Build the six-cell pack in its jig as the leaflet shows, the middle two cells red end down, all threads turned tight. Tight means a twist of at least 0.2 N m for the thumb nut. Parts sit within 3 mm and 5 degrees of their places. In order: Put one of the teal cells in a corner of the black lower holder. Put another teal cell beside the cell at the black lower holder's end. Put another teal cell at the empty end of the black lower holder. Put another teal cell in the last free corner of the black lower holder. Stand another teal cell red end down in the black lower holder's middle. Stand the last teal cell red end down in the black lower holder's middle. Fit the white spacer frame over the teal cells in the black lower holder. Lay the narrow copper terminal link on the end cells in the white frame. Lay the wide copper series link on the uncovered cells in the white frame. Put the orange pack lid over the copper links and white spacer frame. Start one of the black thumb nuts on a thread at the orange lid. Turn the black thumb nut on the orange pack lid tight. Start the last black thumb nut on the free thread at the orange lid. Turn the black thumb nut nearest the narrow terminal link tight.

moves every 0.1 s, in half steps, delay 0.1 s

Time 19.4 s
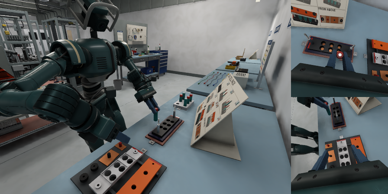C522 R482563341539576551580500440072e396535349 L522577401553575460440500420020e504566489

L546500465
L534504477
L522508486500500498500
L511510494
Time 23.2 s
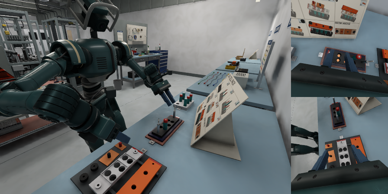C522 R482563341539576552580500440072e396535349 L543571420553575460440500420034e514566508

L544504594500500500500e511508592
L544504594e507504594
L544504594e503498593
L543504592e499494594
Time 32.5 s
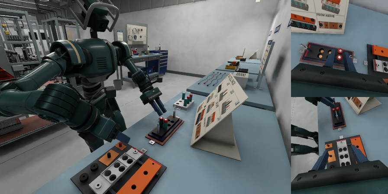C522 R482563341539576552580500440072e396535349 L529574401554574460440500420033e505566491

L557490579500500498500
L560500582
L560504580500500498500
L560504580e515510581
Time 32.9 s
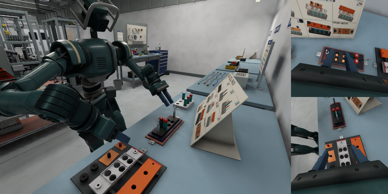C522 R482563341539576552580500440072e396535349 L541571418555573459440501420034e512568508

L562504582498500498500e511508581
L560504580e509502582
L560504580500498498500e507496580
L560504580e505492580
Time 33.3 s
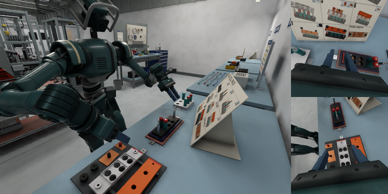C522 R482563341539576552580500440072e396535349 L554572436556572458440500420034e514568526

L560504582500500498500e501490581
L560502580e498486578
L560504580500500498500e495484574
L560504582e493480572
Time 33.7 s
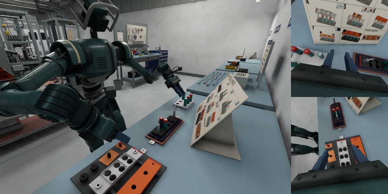C522 R482563341539576552580500440072e396535349 L567572454557570458440500420034e513565543

L560504582498500498500e490478569
L552512572e488482557
L541526555
L527530536
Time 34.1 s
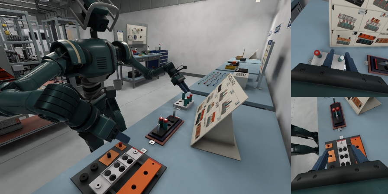C522 R482563341539576552580500440072e396535349 L579574471558569457440500420034e511561556

L511528516
L503520504
L500514500
L500508498
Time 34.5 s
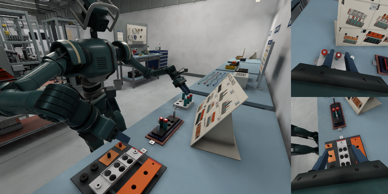C522 R482563341539576552580500440072e396535349 L582579475558569457440500420034e509562558

hold
hold
hold
L500508500500500500495
L502516498
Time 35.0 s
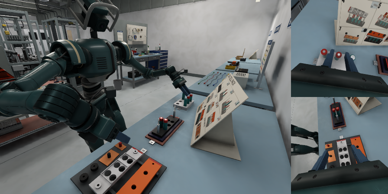C522 R482563341539576552580500440072e396535349 L582580475558569457440500420034e509562558

L505526495
L507532495
L505528495
L502518498
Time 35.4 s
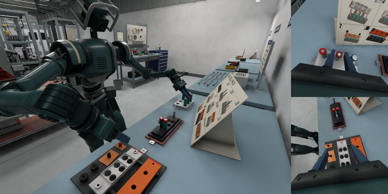C522 R482563341539576552580500440072e396535349 L583586474558569457440500420029e508564556

L500510498498500498500
hold
L502500500500500500500
L500498500500500500482
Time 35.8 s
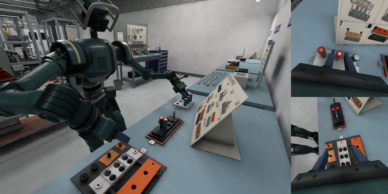C522 R482563341539576552580500440072e396535349 L583588473558568456440500420029e508565556

L500500500500500500500
hold
hold
hold
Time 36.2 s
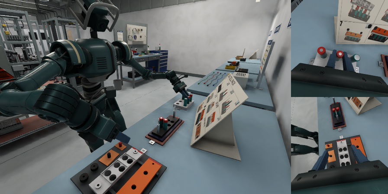C522 R482563341539576552580500440072e396535349 L583588473558569456440500420020e508565556

hold
L500488500
L500472500e506496497
L500446500e513490495
L498426498e521480494
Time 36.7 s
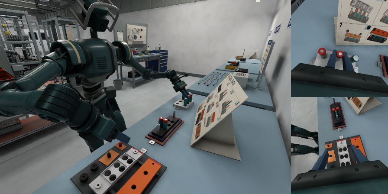C522 R482563341539576552580500440072e396535349 L583584473558569456440500420020e509563556

L489418486e526478485
L476422468e527484471
L459452445e522502455
L444484429e512516445
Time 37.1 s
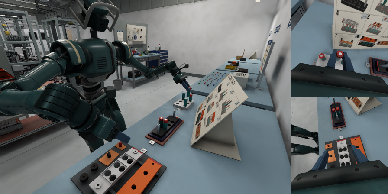C522 R482563341539576551580500440072e396535349 L579567468558568456440500420020e515561550

L432502427e502524445
L424512433
L420522444
L416530453500500502500
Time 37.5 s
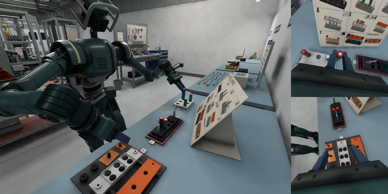C522 R482563341539576552580500440072e396535349 L564568453558569457440500420020e514566539

L412532455
L414530453e474534456
L417524448e473532444
L422520441e476524435
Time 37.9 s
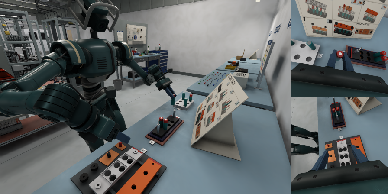C522 R482563341539576551580500440072e396535349 L548575444558569457440500420020e510571533

L430510432e480516424
L439504424
L466500425
L495500432
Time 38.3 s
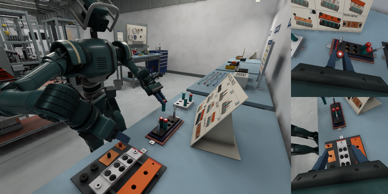C522 R482563341539576551580500440072e396535349 L531578426558570457440501420020e505575513

L522500443
L538500452
L546498461
L546500465500500500500
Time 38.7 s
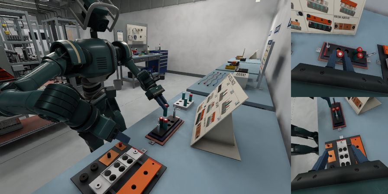C522 R482563341539576551580500440072e396535349 L537578415558570458440500420020e507571504

L534504475
L520510486
L509510494
L504508497
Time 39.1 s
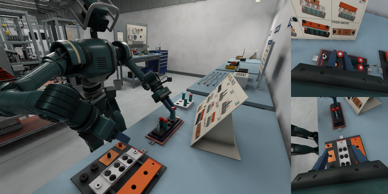C522 R482563341539576551580500440072e396535349 L543579410558570458441500420020e508569502

Le494504499
L500502500
hold
L500500502
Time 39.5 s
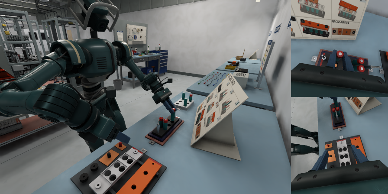C522 R482563341539576552580500440072e396535349 L543580410558570457440500420020e507570502

hold
L500502500
hold
L500500500
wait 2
L500504500
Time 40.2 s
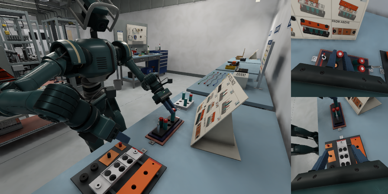C522 R482563341539576552580500440072e396535349 L543581410558570458440500420020e507570502

L500508500500500498500
L498510500
L498512500
L500514500
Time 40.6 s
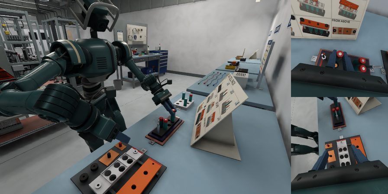C522 R482563341539576552580500440072e396535349 L543582410558569457441501420020e507571502

L500516500
L498516500
L500514500
L500510500
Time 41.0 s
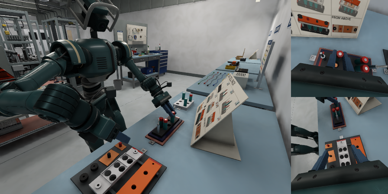C522 R482563341539576552580500440072e396535349 L543586410558569457440501420020e506572503

hold
hold
hold
L500498502500500500510
L500498502500502500508
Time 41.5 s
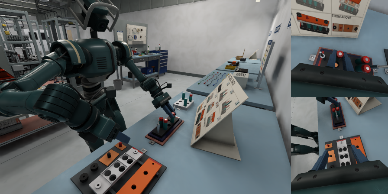C522 R482563341539576552580500440072e396535349 L543587410558569457440501420020e506572504

L500500500
hold
L500494500
L500482500
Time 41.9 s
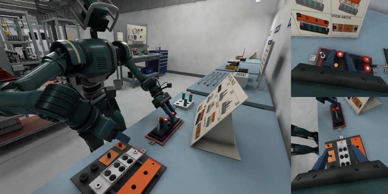C522 R482563341539576552580500440072e396535349 L543587410558569457440501420028e506572504

L502460502
L503436506
L515432524500498500506e519484503
L535450555e520494533
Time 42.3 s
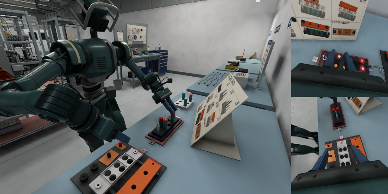C522 R482563341539576552580500440072e396535349 L544578410558569457440501420028e509569502

L549476576500500500500
L555494585
L555502587
L555506587500500498500e506500586
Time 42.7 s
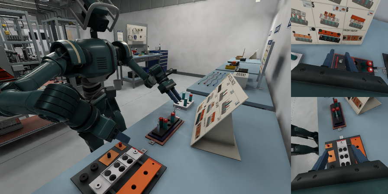C522 R482563341539576552580500440072e396535349 L554571428558569457440500420034e514568519

L555506587e501498583
L555504587e501494581
L557504587e499488582
L557504587e495484580
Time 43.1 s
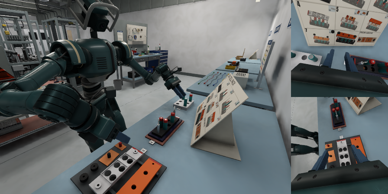C522 R482563341539576552580500440072e396535349 L566571447559568456440501420034e514567538

L555506587e492480577
L555506589e492478575
L555504587e490476569
L557504589e488474565
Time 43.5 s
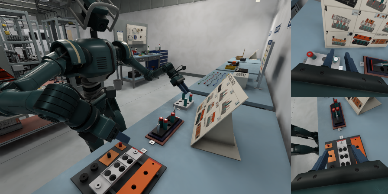C522 R482563341539576552580500440072e396535349 L577572465559568456440501420034e513563550

L549512578498500498500
L540524564
L528532544
L512530520
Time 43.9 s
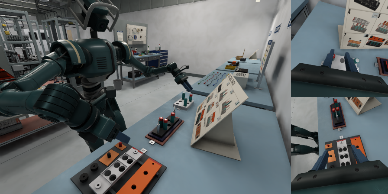C522 R482563341539576552580500440072e396535349 L588575483559567455440500420034e509558564

L501524506e498494509
L500514500e503488507
L502508500e505490505
hold
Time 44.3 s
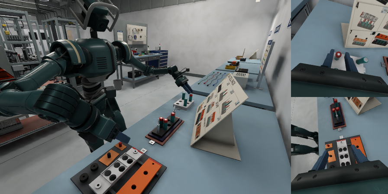C522 R482563341539576552580500440072e396535349 L589580485559567455440500420034e509556565

hold
hold
L500508500500500500495
L502516498
L505526495500498502500
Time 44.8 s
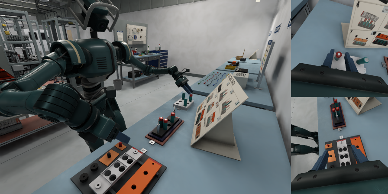C522 R482563341539576552580500440072e396535349 L589581485560567455440500420029e509557565

L507530495
L507526497
L504518497
L502508498
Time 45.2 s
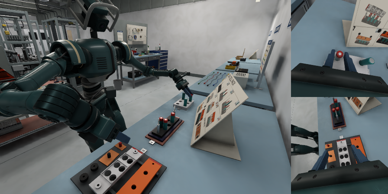C522 R482563341539576552580500440072e396535349 L591587484559567456441500419029e509559563

hold
L500500500
L500500500500500500482
hold
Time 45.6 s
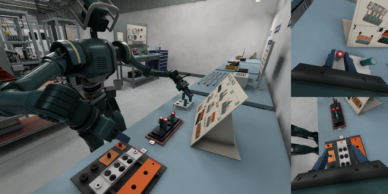C522 R482563341539576552580500440072e396535349 L591588483559567456441500420024e509559563

hold
hold
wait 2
L500488500
L500470500
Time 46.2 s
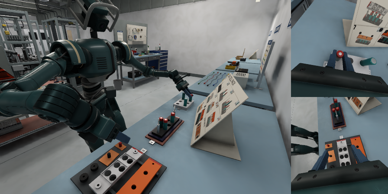C522 R482563341539576552580500440072e396535349 L591587483559567456441500419020e509559563

L500444500
L498426498
L489418484e521482490
L475424466e522492476
